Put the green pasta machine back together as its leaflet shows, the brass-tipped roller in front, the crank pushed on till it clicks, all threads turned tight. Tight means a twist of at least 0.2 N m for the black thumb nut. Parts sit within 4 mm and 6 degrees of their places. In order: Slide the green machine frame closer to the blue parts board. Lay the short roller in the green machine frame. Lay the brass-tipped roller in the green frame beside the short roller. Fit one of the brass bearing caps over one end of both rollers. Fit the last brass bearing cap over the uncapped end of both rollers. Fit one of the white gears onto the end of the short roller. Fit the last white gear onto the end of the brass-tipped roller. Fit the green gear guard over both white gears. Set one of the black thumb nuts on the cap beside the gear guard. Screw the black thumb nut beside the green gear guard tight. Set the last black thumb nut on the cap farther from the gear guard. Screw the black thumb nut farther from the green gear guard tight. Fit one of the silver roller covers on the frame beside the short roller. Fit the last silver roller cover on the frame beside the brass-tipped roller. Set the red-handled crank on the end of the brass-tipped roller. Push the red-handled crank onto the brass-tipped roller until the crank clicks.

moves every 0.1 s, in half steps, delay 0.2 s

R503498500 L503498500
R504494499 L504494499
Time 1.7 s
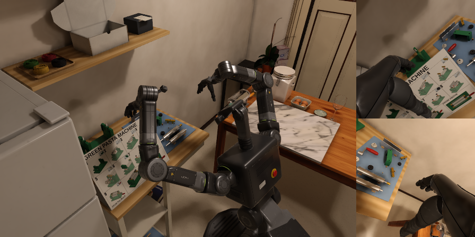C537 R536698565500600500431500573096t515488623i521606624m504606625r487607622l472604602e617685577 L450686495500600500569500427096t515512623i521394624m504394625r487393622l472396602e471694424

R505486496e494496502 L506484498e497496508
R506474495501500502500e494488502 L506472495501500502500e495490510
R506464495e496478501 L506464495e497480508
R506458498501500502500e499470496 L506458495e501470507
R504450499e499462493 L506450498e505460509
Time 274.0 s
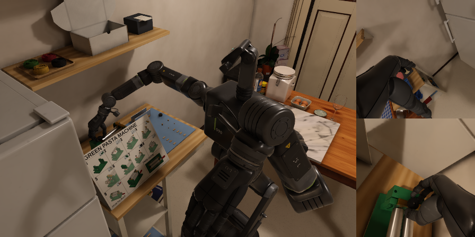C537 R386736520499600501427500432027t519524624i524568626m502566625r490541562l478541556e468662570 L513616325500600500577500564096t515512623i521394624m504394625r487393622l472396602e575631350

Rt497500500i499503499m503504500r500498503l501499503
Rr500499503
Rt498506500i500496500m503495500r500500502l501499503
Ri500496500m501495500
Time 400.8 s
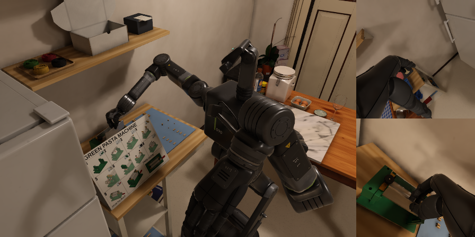C537 R405727531496600502414496551000t514540624i523554626m506554625r490543556l478541551e476655577 L513616325500600500577500564096t515512623i521394624m504394625r487393622l472396602e575631350

R502504499
R500506500502502499500
R500506500
R499506498
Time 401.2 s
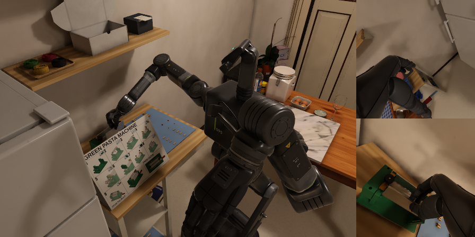C537 R405727531496600502414496551000t514540624i523554626m506554625r490543556l478541551e476655577 L513616325500600500577500564096t515512623i521394624m504394625r487393622l472396602e575631350

R499508498500502500500
R502508499
R502508499
R502508499
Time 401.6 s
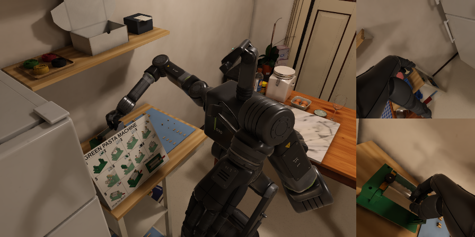C537 R405729531497600502415496552000t514540624i523554626m506554625r490543556l478541551e475656576 L513616325500600500577500564096t515512623i521394624m504394625r487393622l472396602e575631350

R502510499
R502510499
R502508499
R502508499
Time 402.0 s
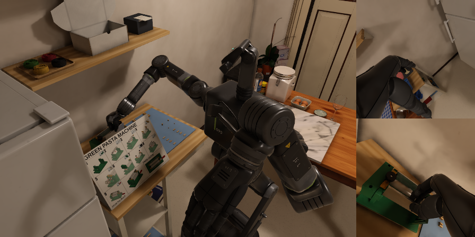C537 R405732531497600502415496552000t514540624i523554626m506554625r490543556l478541551e474657575 L513616325500600500577500564096t515512623i521394624m504394625r487393622l472396602e575631350

R502508499498500496500
R502508499497500495500
R500508500494500494500
R500508500494500494500
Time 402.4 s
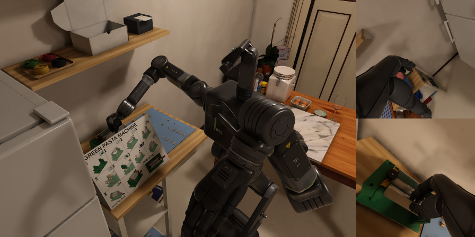C537 R405734531499600502415498552000t514540624i523554626m506554625r490543556l478541551e473657575 L513616325500600500577500564096t515512623i521394624m504394625r487393622l472396602e575631350

R500508500496500493500
R502508499496500493500
R502510499496500493500
R502510499496500493500
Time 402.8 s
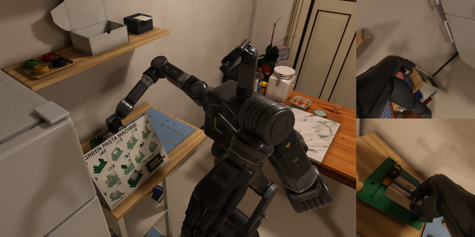C537 R405737531503600498415504552000t514540624i523554626m506554625r490543556l478541551e473657575 L513616325500600500577500564096t515512623i521394624m504394625r487393622l472396602e575631350

R502510499496500493500
R502508499497500495500
R502508499
R502508499
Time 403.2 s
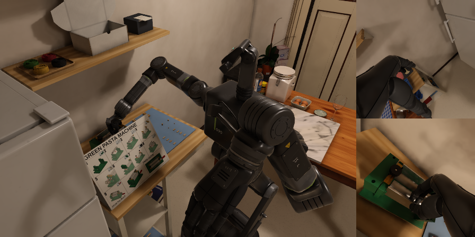C537 R405739531508600496415509552000t514540624i523554626m506554625r490543556l478541551e472658574 L513616325500600500577500564096t515512623i521394624m504394625r487393622l472396602e575631350

R502510499
R503506501
hold
R502496499
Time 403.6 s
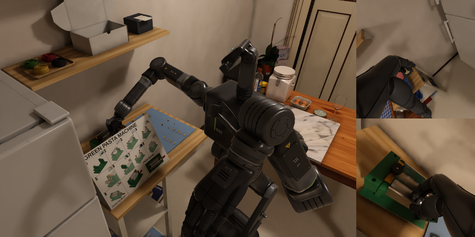C537 R405741531508600495415510552000t514540624i523554625m506554625r490543556l478541551e472659574 L513616325500600500577500564096t515512623i521394624m504394625r487393622l472396602e575631350

hold
R502498499
hold
hold
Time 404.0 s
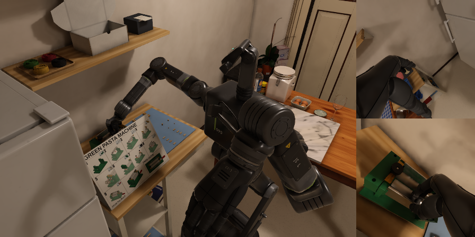C537 R405741531508600495415510552000t514540624i523554625m506554625r490543556l478541551e472659574 L513616325500600500577500564096t515512623i521394624m504394625r487393622l472396602e575631350

hold
Rt500508497i499496498m500496498
Rt499500500i500499500m500499500
Rt500499500i500501500m500501500
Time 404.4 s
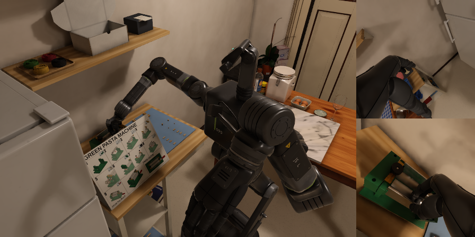C537 R405741531508600495415510552000t514539624i523554625m506554625r490543556l478541551e472659574 L513616325500600500577500564096t515512623i521394624m504394625r487393622l472396602e575631350

Rt500499500i500502500m500502500
Rt500499500i500503500m500503500
Rt500498500i500503500m500503500
Rt501495500i500505500m500505500r500500503l500499503
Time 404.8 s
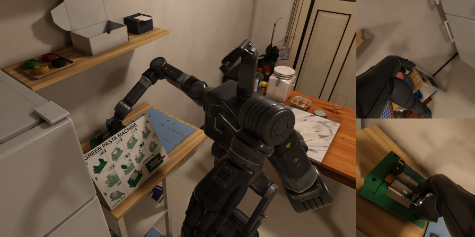C537 R405741531508600495415510552003t514537625i523556625m506556625r490543556l478541551e472659574 L513616325500600500577500564096t515512623i521394624m504394625r487393622l472396602e575631350

Rr500499504
Rr500496505l501498506
Rr500498505l500499504
R502486499r500500504l500500502
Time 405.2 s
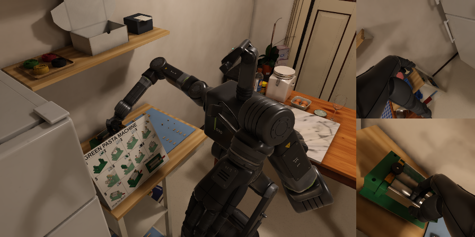C537 R405741531509600495415510552013t515533625i523561625m506561625r490542559l478540553e472659574 L513616325500600500577500564096t515512623i521394624m504394625r487393622l472396602e575631350

R502470499r500501503l500500502
R507448505495500498500r500500502
R515434515489500497500r500500502
R527430533485500494500l501500501
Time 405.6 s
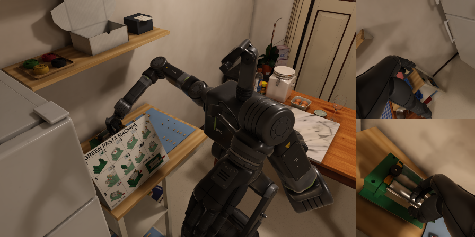C537 R405738531509600495415510552014t515532625i523561625m506561625r490541564l478539558e472658574 L513616325500600500577500564096t515512623i521394624m504394625r487393622l472396602e575631350

R542440555483500494500r500500501l501500501
R554458573484500495500t500495500i500505500m501506500
R560484583490502499500t500490500i500510500m501510500l500500501
R560508583m500509500e577460524
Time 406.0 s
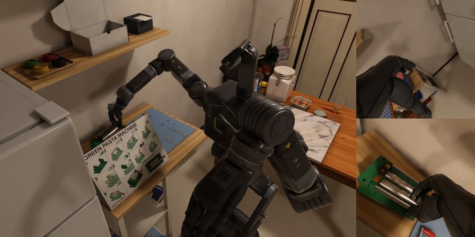C537 R411726539512598485416518551014t515532625i523561625m506561625r490541566l479539559e482650580 L513616325500600500577500564096t515512623i521394624m504394625r487393622l472396602e575631350

R559524582501502502500e566470516
R556536576505502502500e554478511
R556546572509502504500
R556554565515502506500
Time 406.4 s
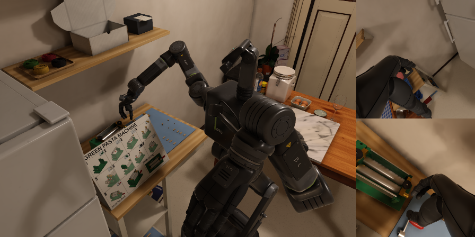C537 R422728556511598483416519551033t515523625i523571626m506571625r490540566l479539560e498641585 L513616325500600500577500564096t515512623i521394624m504394625r487393622l472396602e575631350

R555562559518502508500
R550568545521500509500
R546570534523502508500
R539566517523502508500
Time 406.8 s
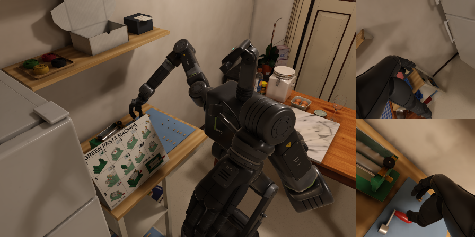C537 R433740569507599492416510554034t515522625i523571626m506571625r490540566l479539560e505639587 L513616325500600500577500564096t515512623i521394624m504394625r487393622l472396602e575631350

R531560503523502508500
R520546491520500507500
R513534486516500505500e475536500
R507520487511500503500e481524499
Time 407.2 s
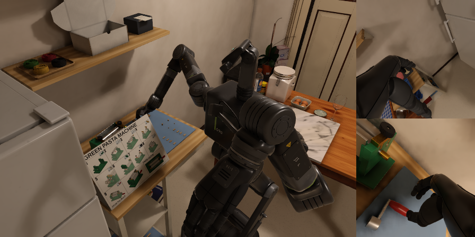C537 R440753573501600507417497555034t515522625i523571626m506571625r490540566l479539560e504646588 L513616325500600500577500564096t515512623i521394624m504394625r487393622l472396602e575631350

hold
hold
hold
R500512500501500502500
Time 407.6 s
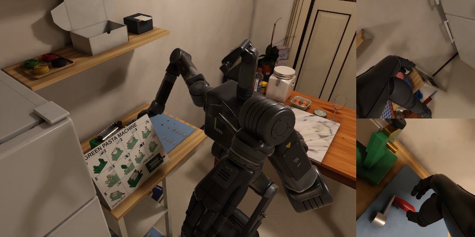C537 R441757572499599513417492555034t515522625i523571626m506571625r490540566l479539560e499651588 L513616325500600500577500564096t515512623i521394624m504394625r487393622l472396602e575631350

R499526498
R498534496
R498530496
R499524498
R502516499e477502492
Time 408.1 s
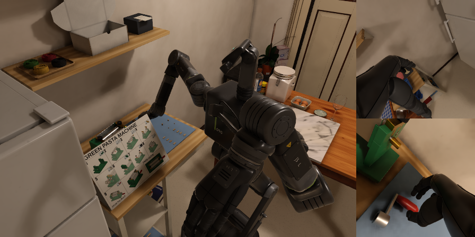C537 R441761572498599513417491555034t515522625i523571626m506571625r490540566l479539560e496654587 L513616325500600500577500564096t515512623i521394624m504394625r487393622l472396602e575631350

R501508497
R502502499
hold
Rt501504500i500497500m500497500
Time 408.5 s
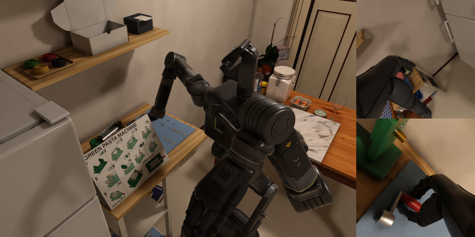C537 R441765572498599513417491555034t514522624i523571626m506571625r490540566l479539560e492655585 L513616325500600500577500564096t515512623i521394624m504394625r487393622l472396602e575631350

Rt501509500i500491500m500492500
Rt501513500i500488500m500488500
Rt501504499i500498499m500498499
Rt501513496i499495498m500496498r500500498l500500498
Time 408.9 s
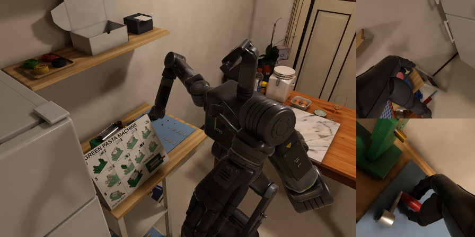C537 R441765572498599513417491555027t515525625i523568626m506568625r490540566l479539560e492655585 L513616325500600500577500564096t515512623i521394624m504394625r487393622l472396602e575631350

Rt503525490i498489495m500490494r500500497
Rt504531486i498484494m499485493l501500497
R501490497t503529487r500500497
R501482497t503529488i498483494m499485494r500500497l501501498
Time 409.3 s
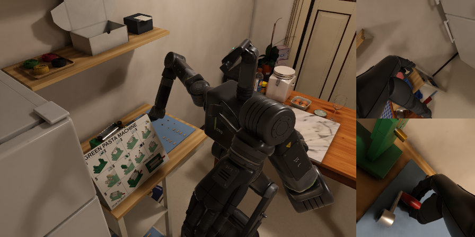C537 R441765572498599513417491555017t515532624i523564625m506564625r490540564l479539558e491655585 L513616325500600500577500564096t515512623i521394624m504394625r487393622l472396602e575631350

R501474497l500500498
R501468497r500500497l500500498
R500462500
R502462499t503530487r500500497l500501498
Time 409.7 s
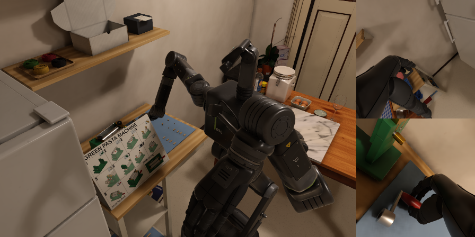C537 R441763572498599513417491555016t515532624i524563625m506563624r490540561l479540555e493654586 L513616325500600500577500564096t515512623i521394624m504394625r487393622l472396602e575631350

R499474498
R501488497
Rr499501499l500501498
hold
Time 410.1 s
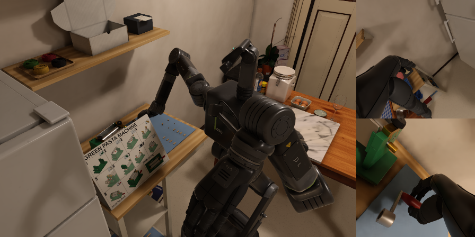C537 R441757572498599514417491555016t515532624i524563625m506563625r491540558l479540553e498651587 L513616325500600500577500564096t515512623i521394624m504394625r487393622l472396602e575631350

hold
Rr500501499
hold
hold
R498498496r500502499
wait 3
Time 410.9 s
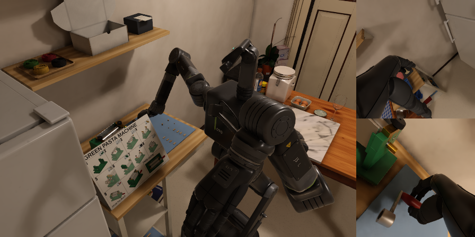C537 R441757572498599513417491555016t515532624i524563625m506563625r490542556l478541551e498651587 L513616325500600500577500564096t515512623i521394624m504394625r487393622l472396602e575631350

R488494511495498491500
R474490523490498482500
R462486530485500476500
R458486528482500471500
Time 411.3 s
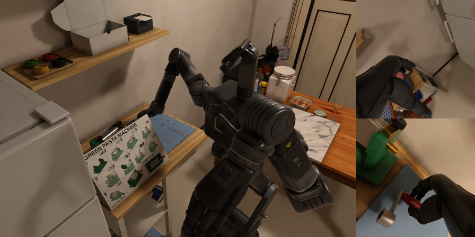C537 R440757572500599512416493554016t515532624i524563625m506563625r490543556l478541551e498650587 L513616325500600500577500564096t515512623i521394624m504394625r487393622l472396602e575631350

R458490523480500468500
R460492518478500469500
R462494514478500469500
R465496510479498470500
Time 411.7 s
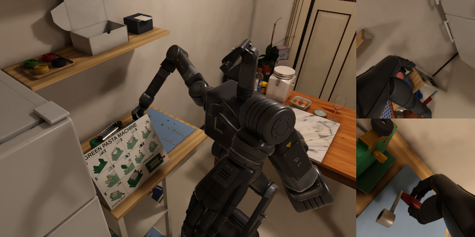C537 R433755578519598501417515554016t515532624i524563625m506563625r490543556l478541551e494646585 L513616325500600500577500564096t515512623i521394624m504394625r487393622l472396602e575631350

R466500505480498468500
R467502502480498468500
R467504498478498469500
R469508497478500469500
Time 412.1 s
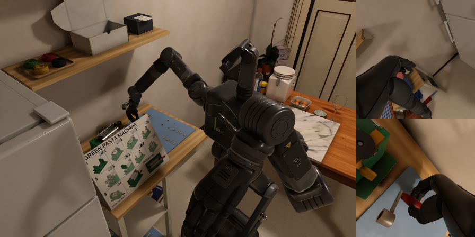C537 R426755580540591488423540550016t515532624i524563625m506563625r490543556l478541551e485649582 L513616325500600500577500564096t515512623i521394624m504394625r487393622l472396602e575631350

R466510492480500468500
R463512486481498469500
R468512483486498478500
R478510485493500488500
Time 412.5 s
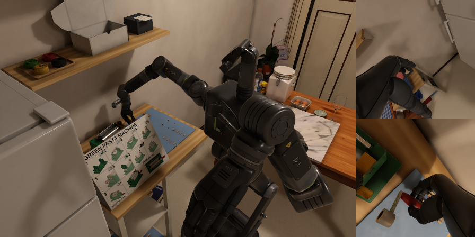C537 R420756579559577475435563542016t515532624i524563625m506563625r490543556l478541551e473660575 L513616325500600500577500564096t515512623i521394624m504394625r487393622l472396602e575631350

R488504491498500496500
hold
hold
hold
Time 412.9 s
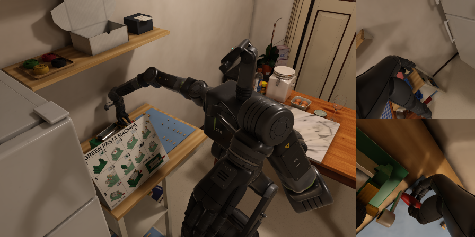C537 R415758576567568470442573536016t515532624i524563625m506563625r490543556l478541551e464669566 L512616325500600500577500564096t515512623i521394624m504394625r487393622l472396602e575631350

hold
hold
hold
R504496500
hold
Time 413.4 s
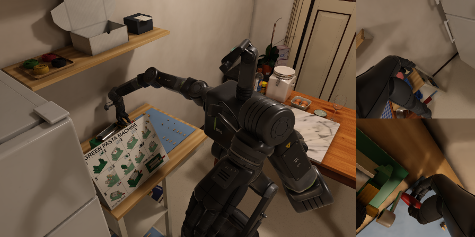C537 R415758576567569471441572536016t515532624i524563625m506563625r490543556l478541551e464669566 L513616325500600500577500564096t515512623i521394624m504394625r487393622l472396602e575631350

hold
hold
R499496494
R497498490
R497498490501500497500
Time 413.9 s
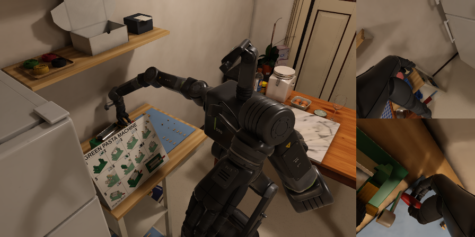C537 R415758576567569471441572536016t515532624i524563625m506563625r490543556l478541551e464669566 L513616325500600500577500564096t515512623i521394624m504394625r487393622l472396602e575631350

hold
R502496499500500500500
hold
hold
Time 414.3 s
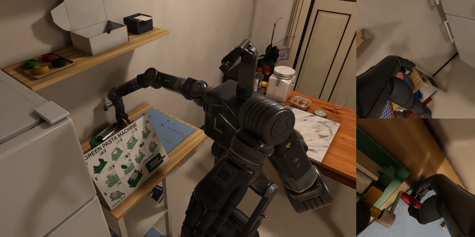C537 R414758575567568471442573537016t515532624i524563625m506563625r490543556l478541551e463669565 L513616325500600500577500564096t515512623i521394624m504394625r487393622l472396602e575631350

hold
hold
R501498497
R500498496
R498498492
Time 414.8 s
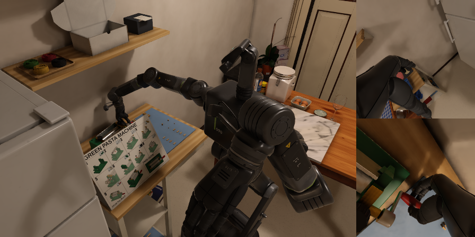C537 R415758575567568471442573536016t515532624i524563625m506563625r490543556l478541551e463669565 L513616325500600500577500564096t515512623i521394624m504394625r487393622l472396602e575631350

R498496492
R497496490
R497496490
R496496489
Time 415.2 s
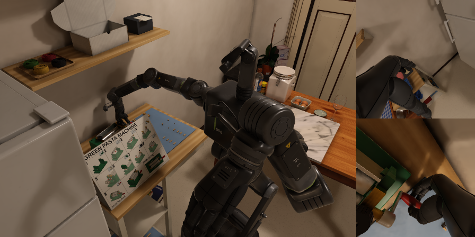C537 R414758574567568471442573536016t515532624i524563625m506563625r490543556l478541551e463669565 L513616325500600500577500564096t515512623i521394624m504394625r487393622l472396602e575631350

R494496489
R496498489
R496498489
R496496489
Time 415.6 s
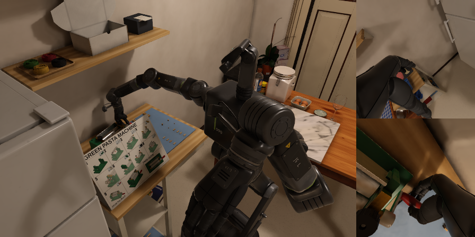C537 R413758573567568471442573537016t515532624i524563625m506563625r490543556l478541551e463670564 L513616325500600500577500564096t515512623i521394624m504394625r487393622l472396602e575631350

R497496490
hold
R501496497
hold
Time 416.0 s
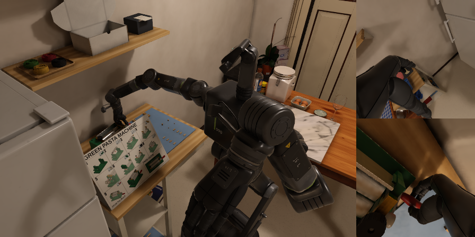C537 R412758571567568471442573536016t515532624i524563625m506564625r490543556l478541551e462670564 L513616325500600500577500564096t515512623i521394624m504394625r487393622l472396602e575631350

hold
Rt502525490i498486495m500487495
Rt501511497i499494498m500495498
Rt500499500i500501500m499500500
Rt500499500i500501500m499501500
Rt500499500i500501500m500501500
Rt500499500i500502500m500502500
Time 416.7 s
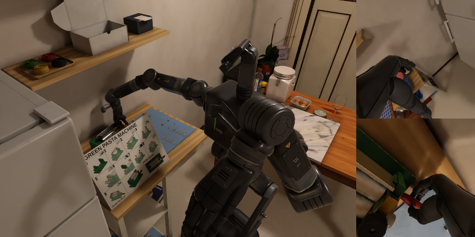C537 R412758571567568471442573536019t515530624i524565625m506565625r490543556l478541551e462670563 L513616325500600500577500564096t515512623i521394624m504394625r487393622l472396602e575631350

Rt500495500i500504500m500504500
Rt500492500i500508500m500508500r500499502l501498503
Ri500506500m501506500r500498506l500498505
Ri500502500m501502500r500498504l500499504
Rt501499500r500498506l500500502
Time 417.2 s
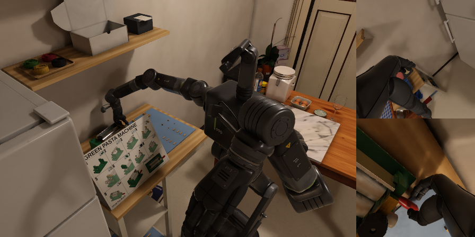C537 R412758570567568471442573536029t514525624i524570625m506570625r490543556l478541552e462670563 L513616325500600500577500564096t515512623i521394624m504394625r487393622l472396602e575631350

R497488506501502502500m500499500r500499505l500500502
R493476516505504504500
R496464518503516505500
R505462513502528504500r500500501l501500502
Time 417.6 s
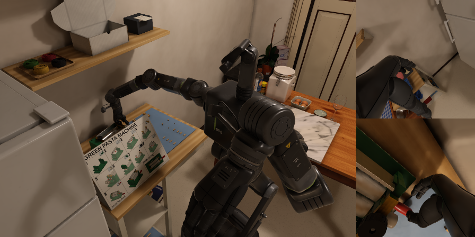C537 R411758571567568471442573537035t515522624i524572625m507572625r490540564l478540556e462670563 L513616325500600500577500564096t515512623i521394624m504394625r487393622l472396602e575631350

R511466508499536503500
R513472502499538503500
R512478500496538502500l500500501
R512482498496538502500
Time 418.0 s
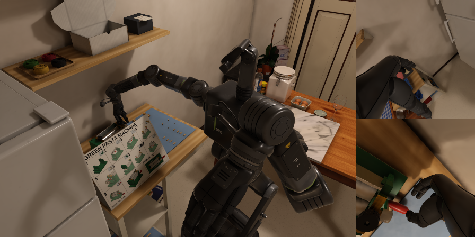C537 R411751574559571462447570547035t515522624i524572625m506572625r490540566l479539558e466666568 L513616325500600500577500564096t515512623i521394624m504394625r487393622l472396602e575631350

R512486498496538502500
R514486497496538502500
R514488497496538502500
R516490496496538502500e531484524
